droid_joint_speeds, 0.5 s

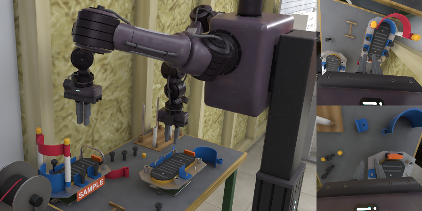R joints 97 21 -128 117 -55 -10 84, 347 -72 113, 0 0 -100, -99 -11 0, 26. L joints 118 56 -121 109 -79 11 -121, 467 295 278, 0 0 -100, 99 17 0, 13. Torso joints 785. Base. Camera -336 1147 760, 49 -80 -34, -84 -54 5

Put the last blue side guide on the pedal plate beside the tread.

[-0.33, 0.56, 0.08, -0.30, 0.04, -0.11, -1.10, 0.74, 0.02, 0.01, -0.01, 0.00, 0.00, 0.01, -0.01, 0.88, -0.004, 0.000, 0.000, 0.000]
